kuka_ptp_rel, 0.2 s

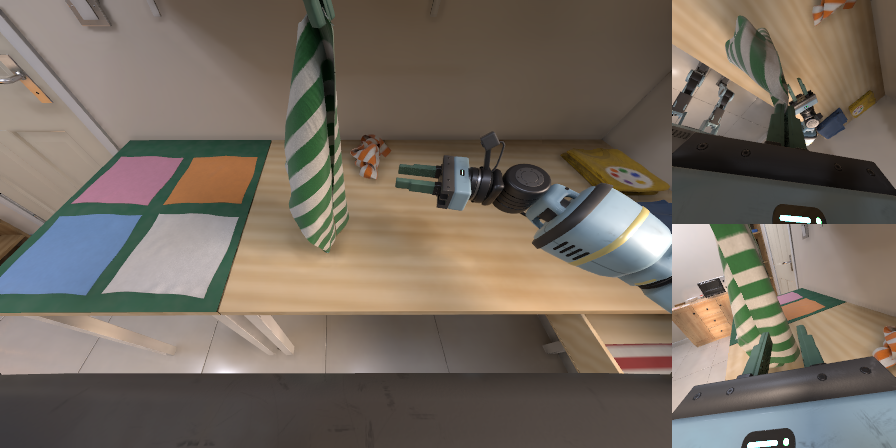R joints 79 55 -59 100 146 -34 -78, 562 -141 998, 30 95 -10, 95 -31 1, 36. L joints 149 14 -86 63 121 -94 89, 539 18 1257, 9 -35 -93, 51 -79 34, 3. Torso joints 406. Base. Head 0 52. Camera 189 0 1305, 62 0 -78, 0 -100 0

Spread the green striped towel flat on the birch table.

R: PTP_REL {A1 -1.52, A2 0.08, A3 1.84, A4 0.60, A5 -1.48, A6 -0.36, A7 1.09}
L: PTP_REL {A1 -0.62, A2 0.03, A3 0.97, A4 -0.32, A5 0.71, A6 -1.17, A7 -4.43}
L: GRIP(0.2)
